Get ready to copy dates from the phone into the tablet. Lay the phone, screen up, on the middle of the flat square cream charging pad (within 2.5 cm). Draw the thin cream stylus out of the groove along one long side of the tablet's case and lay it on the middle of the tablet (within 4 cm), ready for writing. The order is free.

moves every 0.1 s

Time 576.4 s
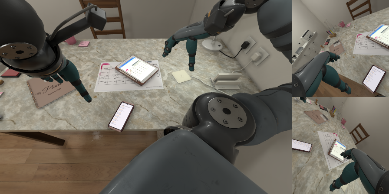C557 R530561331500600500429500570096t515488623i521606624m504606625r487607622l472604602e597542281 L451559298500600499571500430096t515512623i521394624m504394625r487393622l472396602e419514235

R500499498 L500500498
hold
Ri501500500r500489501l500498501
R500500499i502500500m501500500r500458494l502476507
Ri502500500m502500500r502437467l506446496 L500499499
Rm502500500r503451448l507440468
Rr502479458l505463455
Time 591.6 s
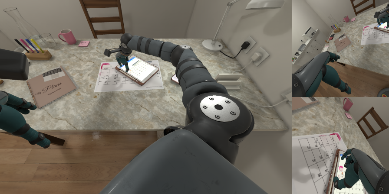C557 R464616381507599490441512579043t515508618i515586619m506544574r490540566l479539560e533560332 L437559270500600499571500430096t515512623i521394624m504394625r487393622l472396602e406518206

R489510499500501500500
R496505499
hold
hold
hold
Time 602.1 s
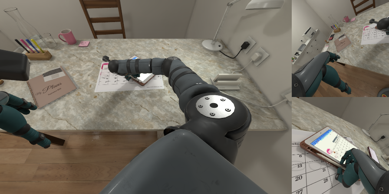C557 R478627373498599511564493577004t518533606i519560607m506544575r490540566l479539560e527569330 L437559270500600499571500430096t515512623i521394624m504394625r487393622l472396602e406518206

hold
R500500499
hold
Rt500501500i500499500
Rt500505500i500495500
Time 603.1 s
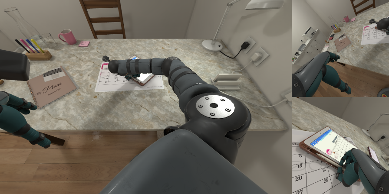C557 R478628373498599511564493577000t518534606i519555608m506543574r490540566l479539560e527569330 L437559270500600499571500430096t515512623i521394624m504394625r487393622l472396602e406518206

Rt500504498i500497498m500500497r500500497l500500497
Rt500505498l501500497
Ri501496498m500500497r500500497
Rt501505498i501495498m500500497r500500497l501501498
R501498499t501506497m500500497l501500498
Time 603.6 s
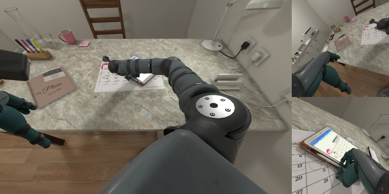C557 R478628373498599511564493577000t518536606i519555607m506544570r490540562l479539556e527569330 L437559270500600499571500430096t515512623i521394624m504394625r487393622l472396602e406518206

R500495499m500500497r500500497l500500498
R500492499i501494497m500500497l500500498
R501490499t500507497m500500497r500501497l500500498
R501489499
R500490499m500500497r500501498l500501498
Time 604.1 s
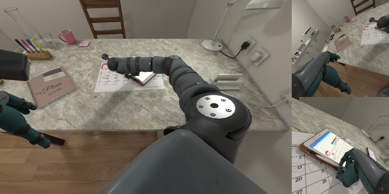C557 R478624373498599511564493577000t517536606i519555608m506544566r490541559l479539553e528568330 L437559270500600499571500430096t515512623i521394624m504394625r487393622l472396602e406518206

R500490499
R500490499
R500493499m500501499r500501499l500501499
hold
hold
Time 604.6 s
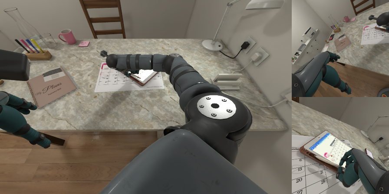C557 R478620373497599511564493577000t517536606i519555608m506544563r490542557l478541551e528566331 L437559270500600499571500430096t515512623i521394624m504394625r487393622l472396602e406518206

R506499509r500501499
R513498519
R517499527
R518501530
R518505529e500496502
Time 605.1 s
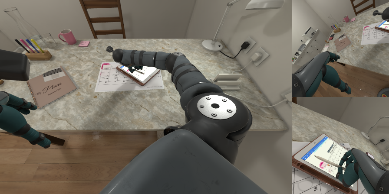C557 R484621384498599510564494577000t517536606i519555608m506545563r490543556l478541551e530565331 L437559270500600499571500430096t515512623i521394624m504394625r487393622l472396602e406518206

R515508524
R510510515
R505511507
R502508502
R501505499
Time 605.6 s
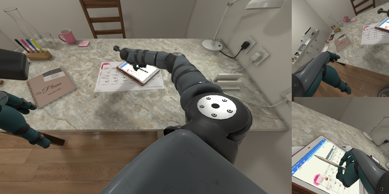C557 R489626392497599510564494577000t517536606i519555608m506545563r490543556l478541551e530565331 L437559270500600499571500430096t515512623i521394624m504394625r487393622l472396602e406518206

R500503498
hold
hold
hold
Rt501503498i501497498
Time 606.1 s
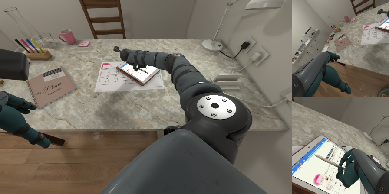C557 R489626392497599511564493577000t517536606i519555608m506545563r490543556l478541551e530566331 L437559270500600499571500430096t515512623i521394624m504394625r487393622l472396602e406518206

Rt500500501i500499500
Rt500499500i500501500
Rt500498500i500502500
Rt500497500i500503500
Rt500496500i499503500
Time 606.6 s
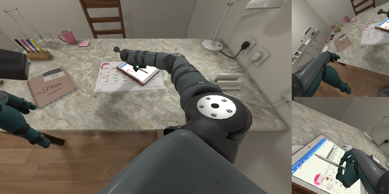C557 R489627392498599510564493577002t517534606i519557608m506545563r490543556l478541551e530566331 L437559270500600499571500430096t515512623i521394624m504394625r487393622l472396602e406518206

Ri499505500m500499504r500498502l500499502
Rt500499500m500500506r500498506l501498505
Rm500500506l500499504
Rm500500506
R501495498m500499505r500500502l500500502
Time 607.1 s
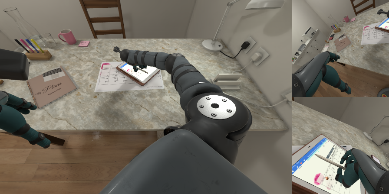C557 R489627392498599511564493577006t517532606i518562608m506544570r490540562l478540555e530566331 L437559270500600499571500430096t515512623i521394624m504394625r487393622l472396602e406518206

R501488497m500500502r500500502
R502478495m500500502r500500502
R503468492r500500502l500500502
R505463484r500500502
R509464474m500500501r500500502
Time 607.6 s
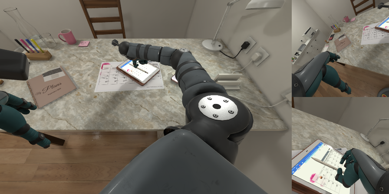C557 R490614388497599511564493577006t517532606i518562608m506543574r490540565l478540558e536561332 L437559270500600499571500430096t515512623i521394624m504394625r487393622l472396602e406518206

R511472468l501499501
R511483468
R508492475e512495499
hold
R501500496
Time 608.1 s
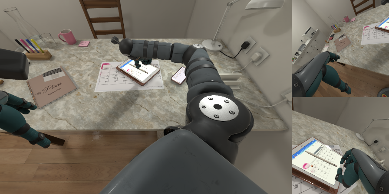C557 R495605376497599511564493577006t517532606i518562608m506543574r490540566l479539559e544558332 L437559270500600499571500430096t515512623i521394624m504394625r487393622l472396602e406518206

R500500498
hold
hold
hold
R499499499
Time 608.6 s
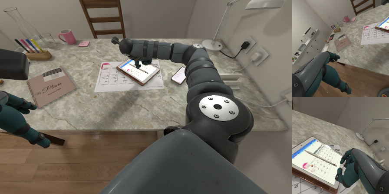C557 R495605375498599511564493577006t517532606i518562608m506543574r490540566l479539559e545558331 L437559270500600499571500430096t515512623i521394624m504394625r487393622l472396602e406518206

hold
hold
hold
hold
hold
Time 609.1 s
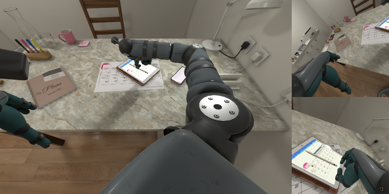C557 R494605376497599511564493577006t517532606i518562608m506543574r490540566l479539559e544558332 L437559270500600499571500430096t515512623i521394624m504394625r487393622l472396602e406518206

hold
hold
hold
hold
hold
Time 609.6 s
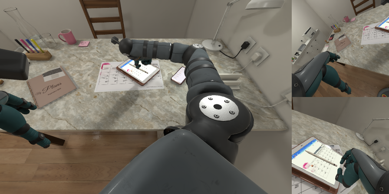C557 R494605376498599511564493577006t517532606i518562608m506543574r490540566l479539559e544558332 L437559270500600499571500430096t515512623i521394624m504394625r487393622l472396602e406518206

hold
hold
hold
hold
hold
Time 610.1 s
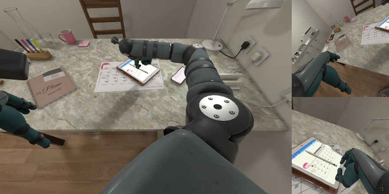C557 R494605376498599511564493577006t517532606i518562608m506543574r490540566l479539559e544558332 L437559270500600499571500430096t515512623i521394624m504394625r487393622l472396602e406518206

done
